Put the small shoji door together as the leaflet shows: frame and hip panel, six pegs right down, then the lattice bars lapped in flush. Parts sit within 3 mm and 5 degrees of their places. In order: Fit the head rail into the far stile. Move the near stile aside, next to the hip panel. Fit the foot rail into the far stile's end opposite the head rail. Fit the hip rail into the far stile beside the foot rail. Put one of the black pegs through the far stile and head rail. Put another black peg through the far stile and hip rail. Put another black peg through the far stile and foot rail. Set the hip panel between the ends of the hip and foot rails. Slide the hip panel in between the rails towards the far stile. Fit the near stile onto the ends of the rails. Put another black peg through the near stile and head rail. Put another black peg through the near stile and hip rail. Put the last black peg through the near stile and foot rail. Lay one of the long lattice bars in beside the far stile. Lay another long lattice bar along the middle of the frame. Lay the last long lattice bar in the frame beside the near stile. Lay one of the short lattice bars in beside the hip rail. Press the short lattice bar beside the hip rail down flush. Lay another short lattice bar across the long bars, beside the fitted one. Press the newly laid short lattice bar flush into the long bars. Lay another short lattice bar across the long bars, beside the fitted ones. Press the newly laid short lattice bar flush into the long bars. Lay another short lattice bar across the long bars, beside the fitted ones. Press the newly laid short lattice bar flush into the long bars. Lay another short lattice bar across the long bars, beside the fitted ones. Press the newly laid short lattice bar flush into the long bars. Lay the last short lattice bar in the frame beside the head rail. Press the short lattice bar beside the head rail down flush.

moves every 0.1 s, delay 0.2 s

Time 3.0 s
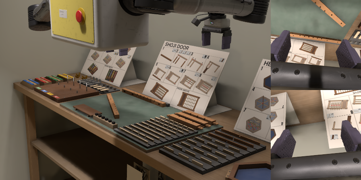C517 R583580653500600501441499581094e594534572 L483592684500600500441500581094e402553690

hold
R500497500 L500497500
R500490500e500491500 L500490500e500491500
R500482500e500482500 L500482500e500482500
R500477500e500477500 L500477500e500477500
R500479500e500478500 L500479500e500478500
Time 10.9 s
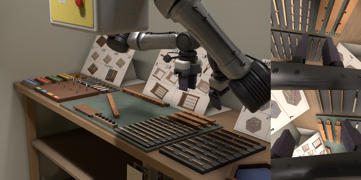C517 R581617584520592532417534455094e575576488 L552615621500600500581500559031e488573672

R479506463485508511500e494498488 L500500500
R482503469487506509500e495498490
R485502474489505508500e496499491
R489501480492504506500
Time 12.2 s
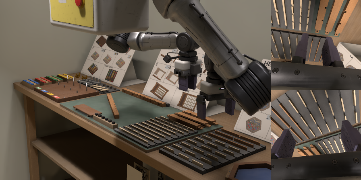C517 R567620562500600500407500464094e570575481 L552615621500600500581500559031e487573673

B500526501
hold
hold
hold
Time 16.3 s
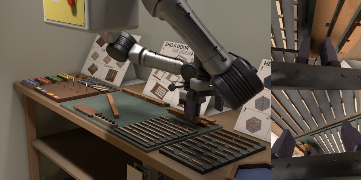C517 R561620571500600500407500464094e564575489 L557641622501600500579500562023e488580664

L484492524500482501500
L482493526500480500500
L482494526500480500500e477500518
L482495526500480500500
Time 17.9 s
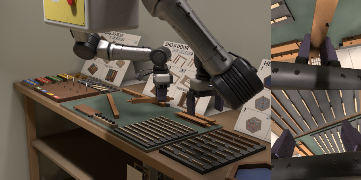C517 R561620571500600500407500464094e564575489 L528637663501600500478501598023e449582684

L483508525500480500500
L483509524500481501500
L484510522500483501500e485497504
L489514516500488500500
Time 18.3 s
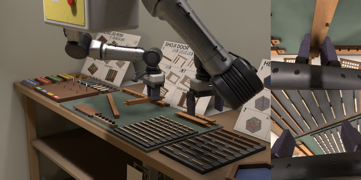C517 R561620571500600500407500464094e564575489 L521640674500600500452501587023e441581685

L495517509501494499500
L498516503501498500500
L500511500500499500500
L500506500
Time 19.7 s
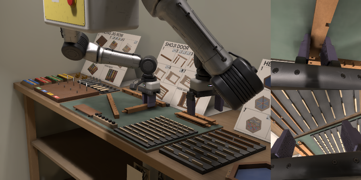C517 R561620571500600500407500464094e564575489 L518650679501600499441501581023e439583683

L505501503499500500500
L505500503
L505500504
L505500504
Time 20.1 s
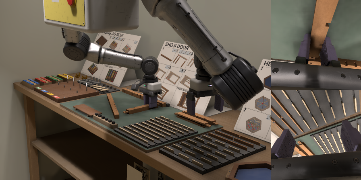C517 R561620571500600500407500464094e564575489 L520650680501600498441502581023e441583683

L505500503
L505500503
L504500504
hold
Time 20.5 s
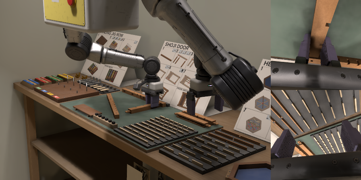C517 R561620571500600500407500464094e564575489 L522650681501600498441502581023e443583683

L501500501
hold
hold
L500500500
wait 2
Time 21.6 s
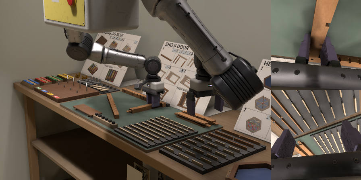C517 R561620571500600500407500464094e564575489 L523650682501600498441502581027e444583683

L500498500
L501492500
L501485501500501500500
L498481501500503500500
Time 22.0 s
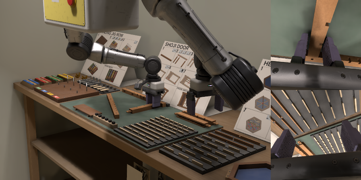C517 R561620571500600500407500464094e564575489 L523649682501600498441502581032e444582684

L494482501500507500496
L490488501500513500500
L486493501500518500500
L484496501500520500500
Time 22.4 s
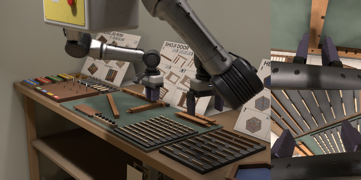C517 R561620571500600500407500464094e564575489 L521642682501600498450502587028e441580687

L484496501500520500500
L484496501500520500500
L484496502500520500500
L484497502500520500500
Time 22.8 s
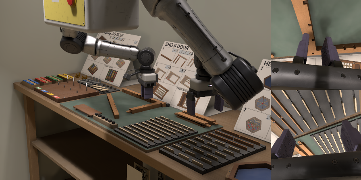C517 R561620571500600500407500464094e564575489 L514640682500600499477502597028e435576691

L484497501500520500500
L484498501500520500500
L484499501500520500500
L484500502500520500500
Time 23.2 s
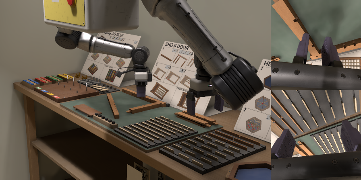C517 R561620571500600500407500464094e564575489 L508639683500600499506501600028e430571695

L484500501500520500500
L484500501501520500500
L484500501500520500500
L484500501500521500500
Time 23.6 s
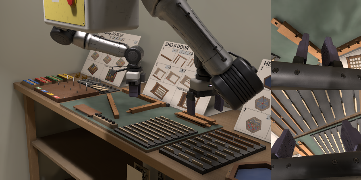C517 R561620571500600500407500464094e564575489 L501639684500600499535501594028e425567697

L484500502500520500500
L484500502500520500500
L484500502500520500500
L484500501500520500500
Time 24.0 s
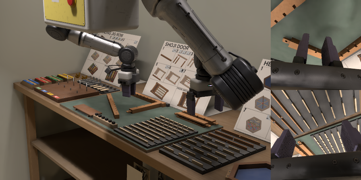C517 R561620571500600500407500464094e564575489 L494639684500600499561501580028e420562699

L484501501500520500500
L484503501500520500500
L484504502500520500500
L484504501500520500500
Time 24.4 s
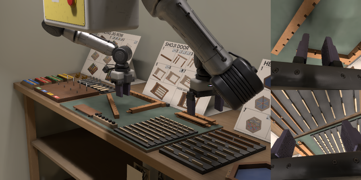C517 R561620571500600500407500464094e564575489 L488640685500600500581500558028e416558701

L484504501500520500500
L484504501500520500500
L485504501500519500500
L488503501500516500500
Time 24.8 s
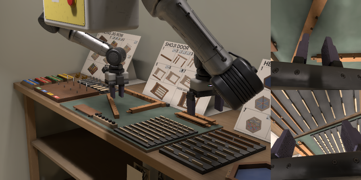C517 R561620571500600500407500464094e564575489 L481641685500600500595500532028e412554702

L492502501500511499500
hold
L498500500500501500500
L500500500
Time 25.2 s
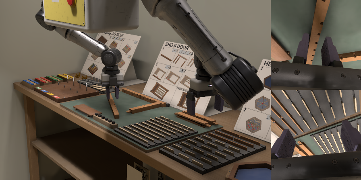C517 R561620571500600500407500464094e564575489 L477642686501600500599500516028e410552702

hold
L500503500
L501512500
L501519500
L501519499
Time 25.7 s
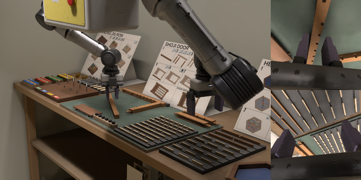C517 R561620571500600500407500464094e564575489 L477644686500600500599500516028e411553702

L500514499
L499507500
hold
L500500501
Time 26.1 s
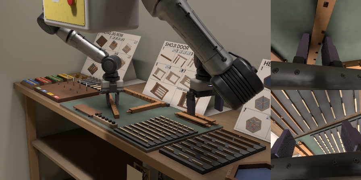C517 R561620571500600500407500464094e564575489 L477650685500600500599500516028e412557700

L500500500500500500472
hold
L500500500
hold
hold
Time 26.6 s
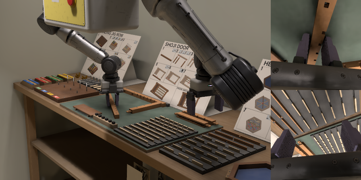C517 R561620571500600500407500464094e564575489 L477650685500600500599500516020e412557700

hold
L500498500
L500494500
L501488500
L501480500
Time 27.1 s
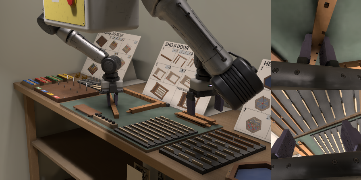C517 R561620571500600500407500464094e564575489 L477649685500600500599500516019e412556701

L500477496500497500500
L499480488500493500500
L500487479500488500500
L501493472500484500500
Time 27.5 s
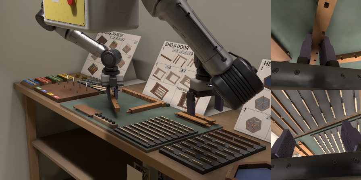C517 R561620571500600500407500464094e564575489 L477641683500600500598500521019e410553702

L501498467500481500500e503511495
L501501466500481500500e505515493
L501505468500482500500
L501510474499485500500
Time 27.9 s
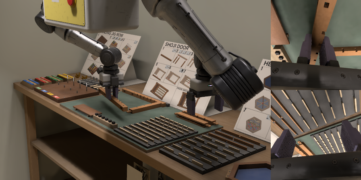C517 R561620571500600500407500464094e564575489 L478639671500600500589499545019e410557700

L501513481499489500500
L500512491
L500509497
L500504500
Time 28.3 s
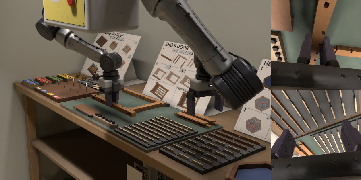C517 R561620571500600500407500464094e565575490 L478644662500600500581500559019e411563696

hold
hold
L500506500
L500512500
L500513500
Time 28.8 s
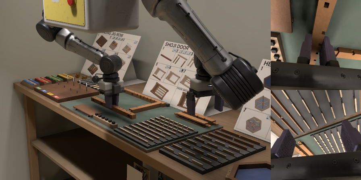C517 R561620571500600500407500464094e564575489 L478645662500600500581500558019e412564695

L500510500
L500505500
L500502500500499500500
hold
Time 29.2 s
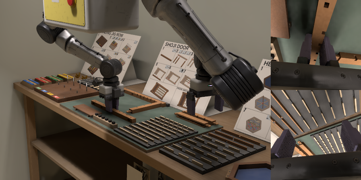C517 R561620571500600500407500464094e564575489 L478650663500600500581500558019e413566694

hold
L500500500500500500510
L500500500500500500509
hold
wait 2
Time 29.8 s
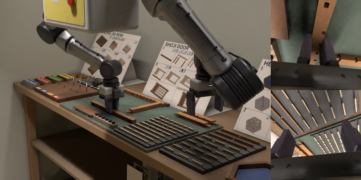C517 R561620571500600500407500464094e564575489 L478650663500600500581500559019e413566694

hold
L500499500
L500495500
L501490500
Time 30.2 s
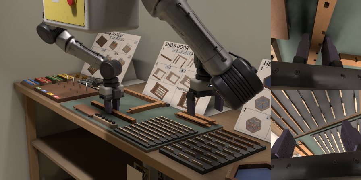C517 R561620571500600500407500464094e564575489 L478650663500600500581500559028e412566694

L504484498
L510480496500500500503
L524482491
L538486485
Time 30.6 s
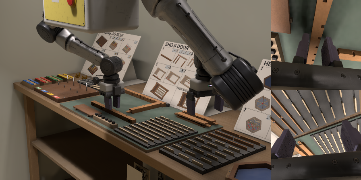C517 R561620571500600500407500464094e564575489 L480644662500600500581500559028e413565695

L547489480
L550490479
L551492479
L552494479
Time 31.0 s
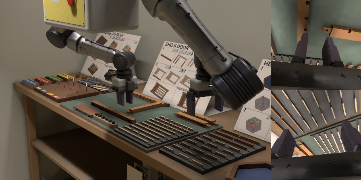C517 R561620571500600500407500464094e564575489 L497639655500600500581500559031e427573692

L552497479
L551499480
L551500479
L551500479
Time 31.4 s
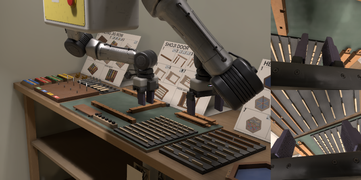C517 R561620571500600500407500464094e564575490 L519638646500600500581500559031e448581685

L552500479
L551501480
L549504480
L547507480
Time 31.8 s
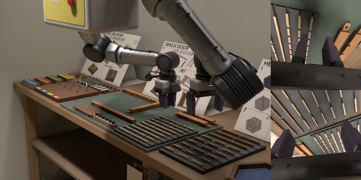C517 R561620571500600500407500464094e564575490 L540638638500600500581500559031e468584675

L546508481
L544508482
L535507486
L524505491
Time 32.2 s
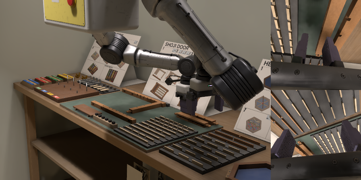C517 R561620571500600500407500464094e564575490 L560641630500600499581501559031e486583663

L511503496
hold
L500500501501500500500
hold
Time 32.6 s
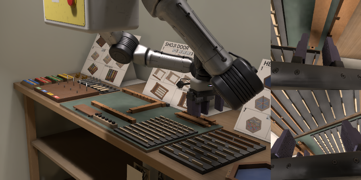C517 R561620571500600500407500464094e565575490 L566642627500600500581500559031e492581658

L500500500
L499502500
L499509500
L500517499
